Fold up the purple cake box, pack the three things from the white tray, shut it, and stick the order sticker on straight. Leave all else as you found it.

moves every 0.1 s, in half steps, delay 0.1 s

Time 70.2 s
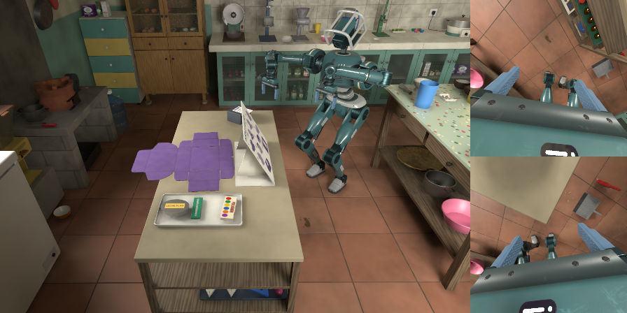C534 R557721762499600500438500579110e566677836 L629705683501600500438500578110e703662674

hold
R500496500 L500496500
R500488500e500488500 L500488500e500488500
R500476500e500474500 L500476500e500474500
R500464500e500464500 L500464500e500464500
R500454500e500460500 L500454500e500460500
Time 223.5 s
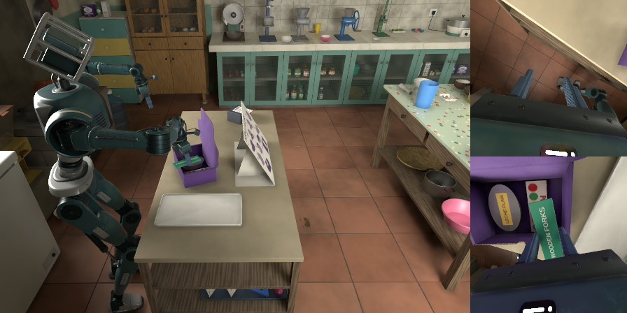C534 R437720566516598507546499411038e427645487 L374698680519598506529500404060e288641679

R490500531502520500500
hold
hold
R500500498500500500500
hold
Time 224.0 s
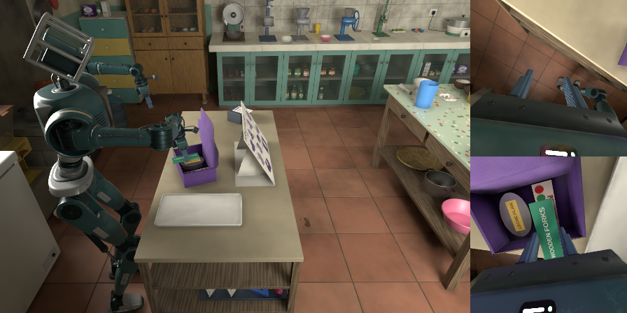C534 R435719572516598506533500406038e428646496 L374698680519598506529500404060e288641679

hold
R535508511
R563518521
R553542519
R529564510
R512578502e496536522
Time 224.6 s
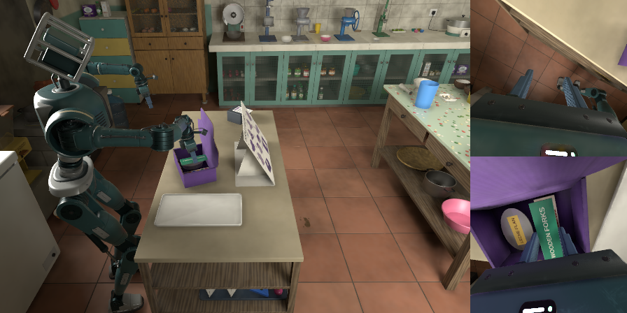C534 R445726575516599506533500406038e428650500 L374698680519598506529500404060e288641679

R502578500
R500564500
R498548500500500500510
R500524500
hold
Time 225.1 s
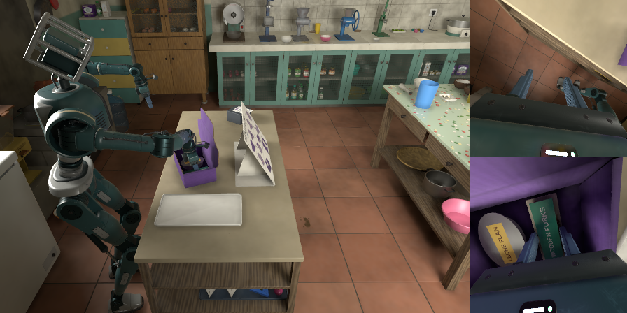C534 R446743575516599506533500406047e426659504 L374698680519598506529500404060e288641679

R500502500
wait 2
R498462498 L531506469500500498474
R495424497 L562512437501500496500
R493414496e509450485 L576514424503500496500
R493426493500500500486e506454481 L574512427503498496500
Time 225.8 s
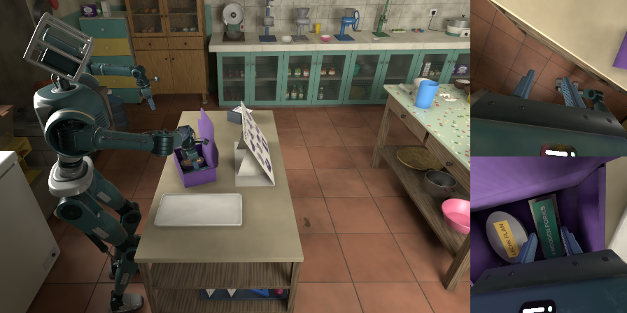C534 R446735575517598506533500406048e427655502 L380699673521598506529500404050e295643681

R516426471502500492500e504456458 L572514425501498494500
R542430445505500483500e501454433 L572514425
R555460431510500471500 L572514425503500496500
R556494432513500466500 L574514425503500496500
R537526456509500475500 L572514427501500496500
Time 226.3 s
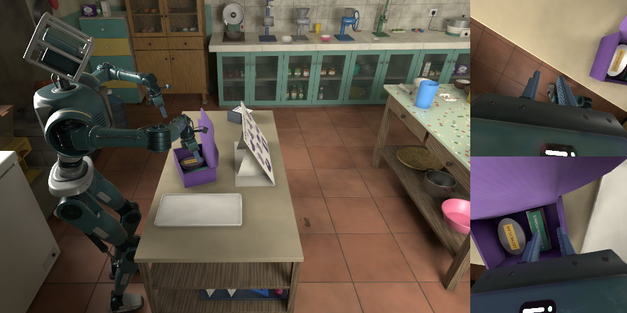C534 R452717564529595510533500406034e427644488 L400703652524597508530500405034e321649684

R514542482 L571514429e601514475
R503532496 L572518427500500500500
L572518427
L569524428501500496500
L569532432502498490500
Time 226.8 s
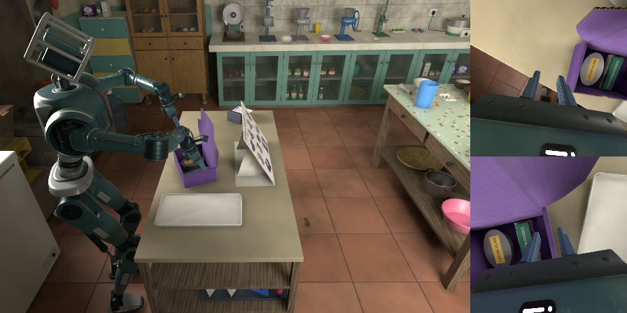C534 R457724558539591514533500406034e426648482 L420708632525597508530500405034e350655676

L566546438506496481500
L560558447509496475500
L537556467506498481500
L517548485502500490500e509522485
L505530497501500496500
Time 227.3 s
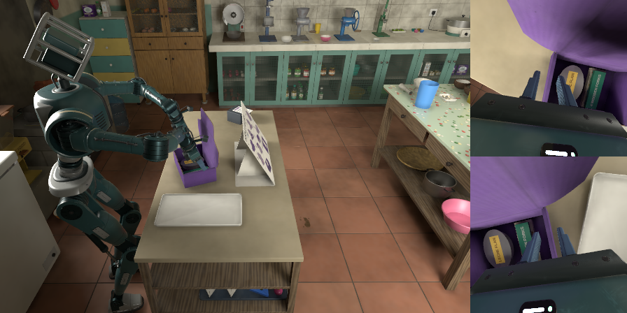C534 R457724558539591514533500406034e426648482 L436720616538591514533500406034e365664664

hold
hold
hold
hold
hold
R500534498500500498496 L500532498500500500496
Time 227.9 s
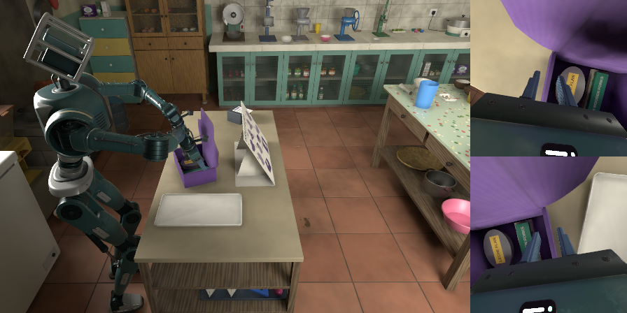C534 R457723558539591514533500406034e426648482 L437724616540591514533500406034e365665664

R498566498500500498490 L501564496500498500490
R498576498e499534514 L500576498
R500564500 L500564500
R500538500 L500540500
hold
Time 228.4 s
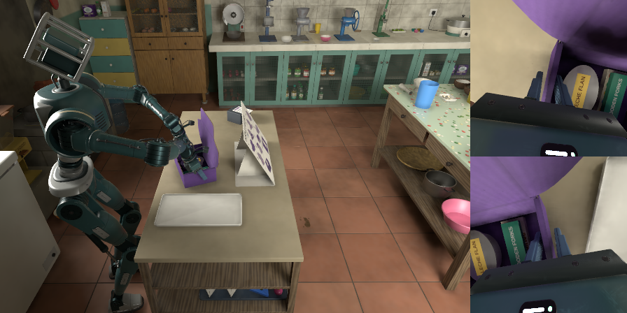C534 R457739558540591514533499406024e426655484 L437740615539591514534500406024e365672661

hold
R500500500500500500476 L498498500500500500476
R500500500
L500500502
hold
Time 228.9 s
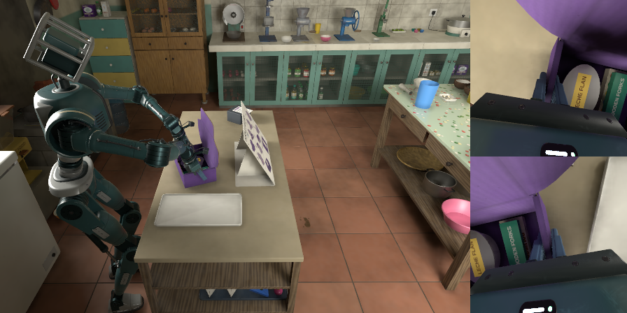C534 R457739559540591514534500406010e426656485 L437740615540591514534500406009e365673660

hold
hold
R501498496498500500500 L499498504
R501490496 L499492504
R503482496 L501482504
R503474496 L501474504
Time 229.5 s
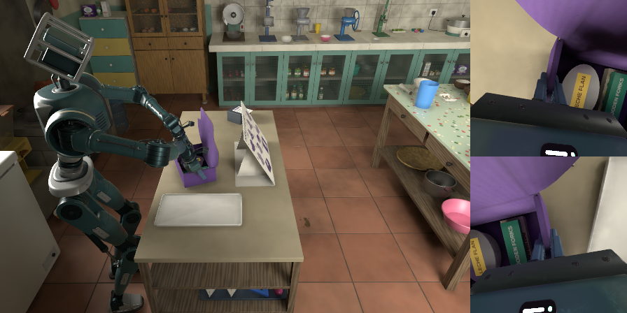C534 R457738559540591515534500406009e426656484 L437739615540591513534499406009e365673661

R501470496 L499468504e503480507
R501468496 L499468504e505476507
R503468496 L499468504e503482507
R501472496 L499472504502500500500
R503476496 L499476504
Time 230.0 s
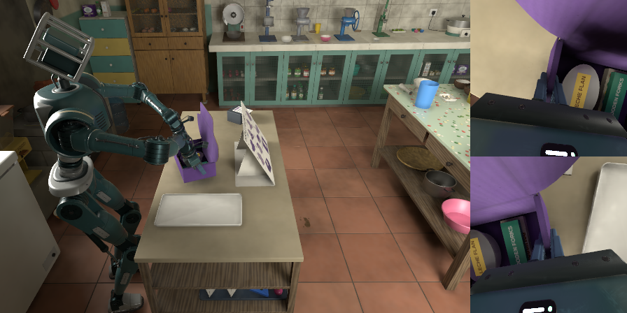C534 R457732559540591515534501406009e426652483 L437732615540591513534499406009e365669662

R503486496 L499486504
hold
hold
R501498496
B497497501
B492492504
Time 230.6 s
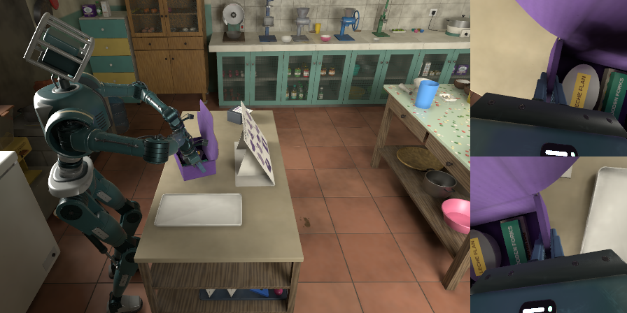C534 R457729559540591515534501406009e426651482 L437729615540591513534499406009e365667663

B487486507
B482481510
L500496502 B477476512
B473471513
B470468515
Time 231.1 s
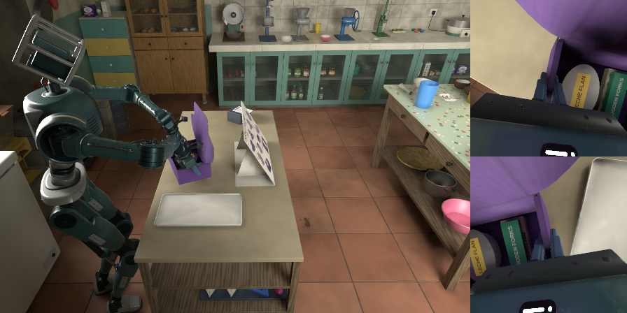C534 R450729551539591516537500407009e423651475 L429729607539591515537499407009e357667654

B468466516
B467465517
B466464518
B467464517
B469466516
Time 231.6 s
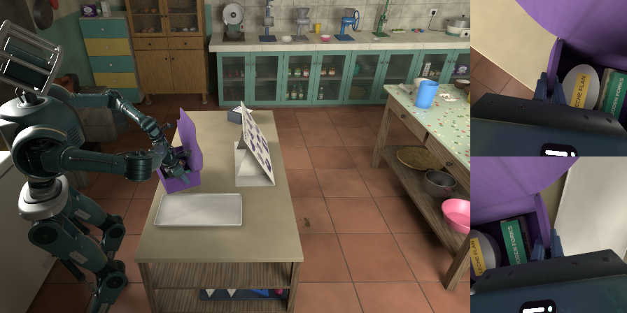C534 R440728537538591518542501409009e417651458 L415729591538591517542499409009e339667632

B471468516
B473472514
B477476512
B482481509
B487486507
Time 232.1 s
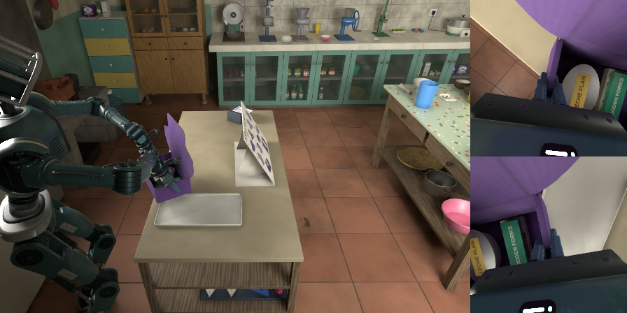C534 R431728523537591521547501412009e412651443 L403729575537591519547499412009e325667612

B492491504
hold
B499498501
B498496502
B496492503
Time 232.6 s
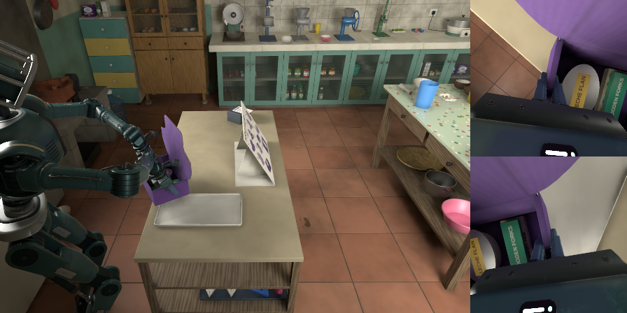C534 R429729519537591521548500413009e411651439 L400729571537591520548499412009e322667607

B495489504
B494485505
B494482506
B493480507
B491478508
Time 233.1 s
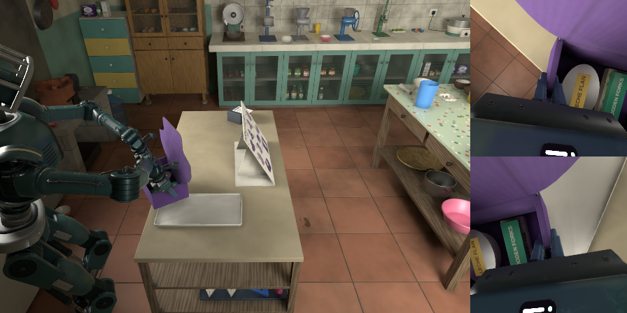C534 R429728514536591522550501413009e412651433 L399729565537591520550499413009e320667600

B490475509
B490473510
B489470511
B488468511
B487467512
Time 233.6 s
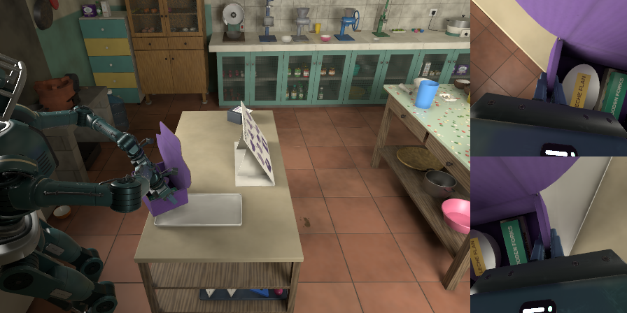C534 R430729504536591523553500415009e416651423 L398729555536591521553499415009e318667586

B487466513
B487464513
B486463513
B486462514
B486462514
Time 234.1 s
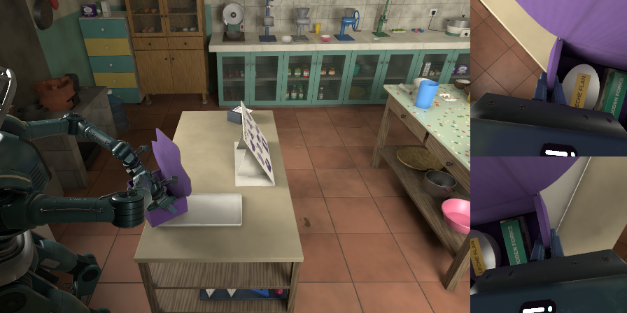C534 R431729488534591525557501418009e421651408 L397729537535591523557499418009e316667566

B485461514
B485461514
B485461514
B486461514
B486462514
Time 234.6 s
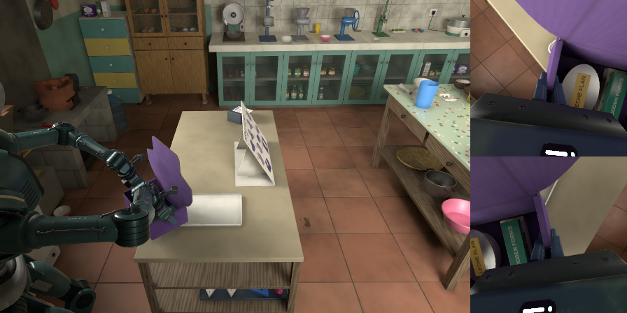C534 R433728473533591527562501421009e428651392 L397729520533591525562499421009e314667545

B486463513
B487464513
B487466513
B487467512
L497498504 B488469511
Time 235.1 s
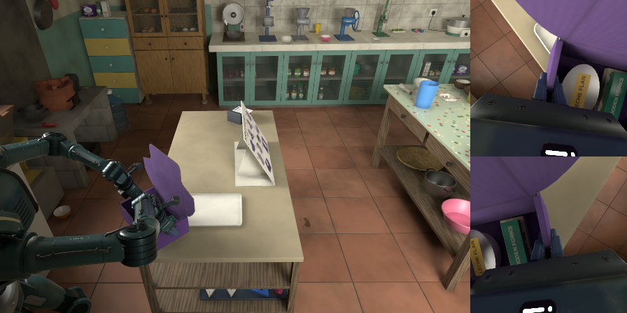C534 R437729459532591528566501425009e435651377 L398729504532591527566499424009e313667524

B490471510
B490473510
B491475509
B492478508
B493481507
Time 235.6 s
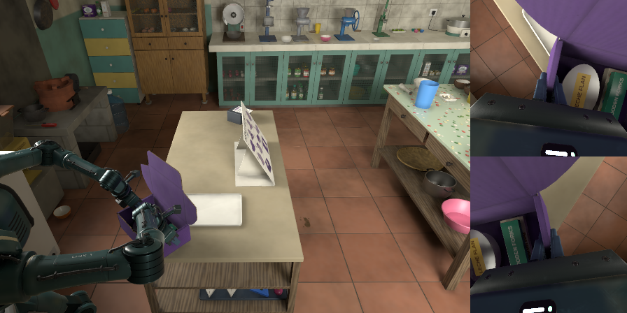C534 R439728448531591529568501427009e442651366 L399729491531591528568499427009e314667508

B493484506
B495487505
B496490504
B497493502
B498496501
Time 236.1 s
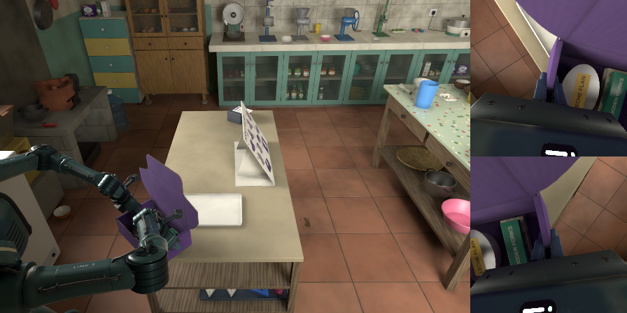C534 R441728443530591530570501428009e445651361 L399729486530591529570499428009e314667499

hold
B501499501
B502497501
B502494502
B503492504
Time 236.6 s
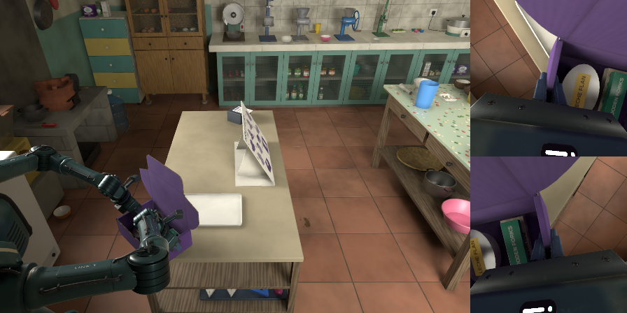C534 R442728442530591530570501429009e446651360 L400729485530591529570499429009e315667498

B504490505
B505488505
B506487506
B507485507
B508483508
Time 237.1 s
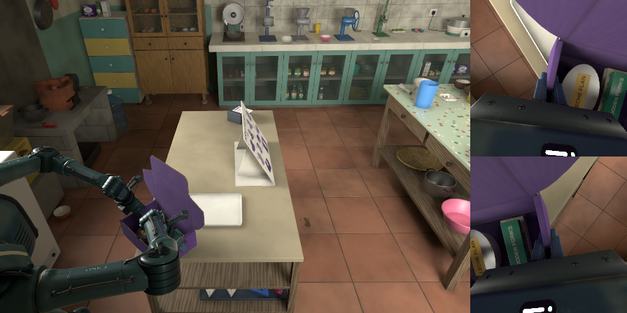C534 R446728442529591531572501430009e452651359 L404729484530591529571499430009e318667496

B508481509
B509480510
B510478511
B511476511
B511474512
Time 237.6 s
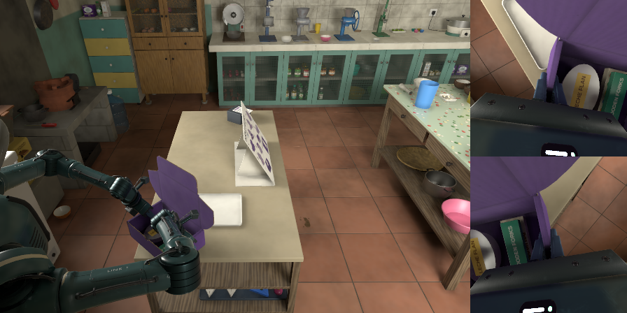C534 R455728442528591532574501433009e463651360 L411729482529591530574499433009e325667491

B512473512
B513471513
B513470514
B514469515
B515468515
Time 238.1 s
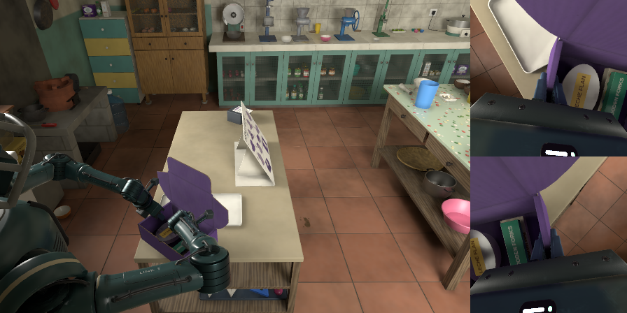C534 R467729441526591533577501437009e479651360 L421729479527591532577499436009e334667484

B515467515
B515465516
B516464517
B517464518
B517463518
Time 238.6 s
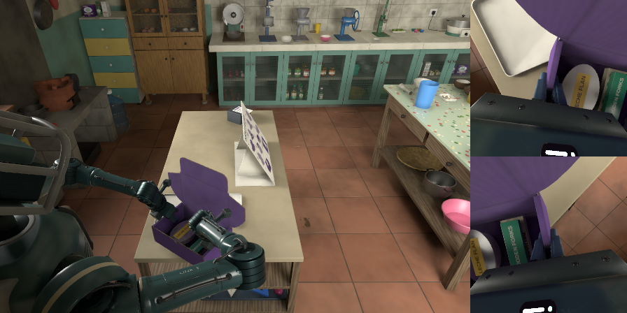C534 R482728442524591535581501442009e499651361 L434729477525591534581499441009e347667477

B517462518
B517461518
B518461518
B518461518
B518461518
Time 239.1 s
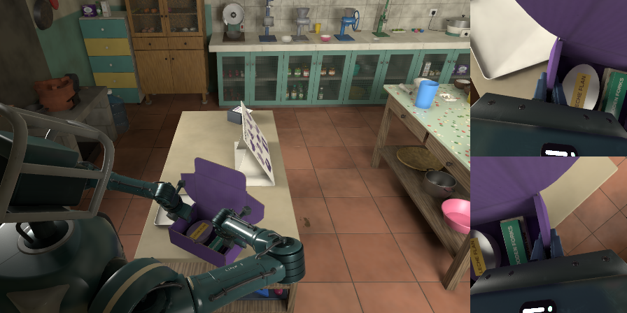C534 R499728444522591536585501447009e520651365 L448729476523591535585499447009e361667469

B517461518
B518460519
B518460519
B518460519
B518460519
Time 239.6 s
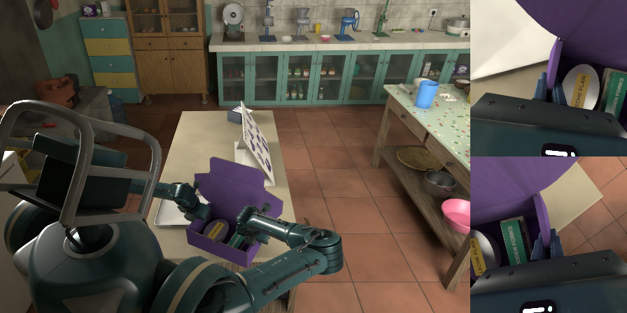C534 R516729447519591538589501454009e543651370 L463729475520591537588499453009e376667462

B518461518
B518461518
B517462518
B517462518
B517463517
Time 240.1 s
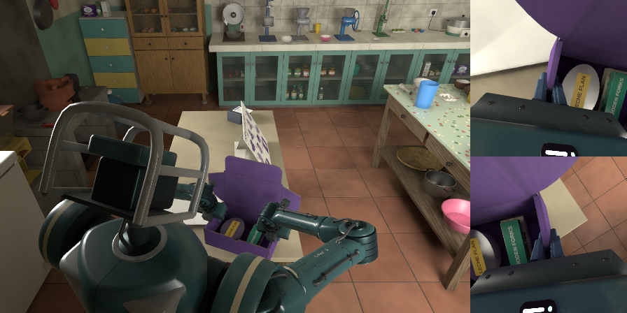C534 R532729452516591539592501460009e565651376 L478729476517591538592499460009e392667457

R504498499 B517464517
B516464517
B515465517
B515467516
B515467515
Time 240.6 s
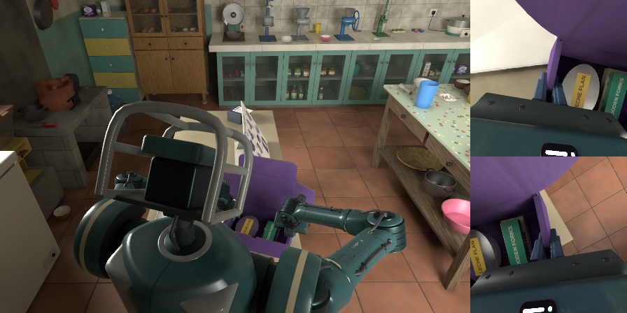C534 R547728457514591540594501466009e585651383 L491729477515591539594499466009e407667453

B514468514
B513470514
B513472514
B513472513
B512473512
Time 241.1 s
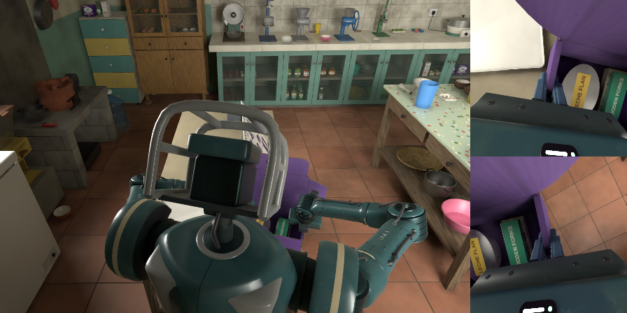C534 R559728462512591541596501471009e601651391 L502729479513591540596499471009e420667450

B511476511
B510478511
B509479510
B508481509
B507483508
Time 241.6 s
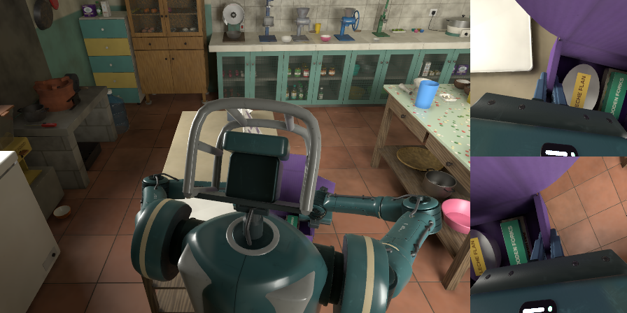C534 R568728466510591541597501475009e613651397 L510729481511591540597499475009e430667448

B507485507
B506486506
B505488506
B504490505
B504492504
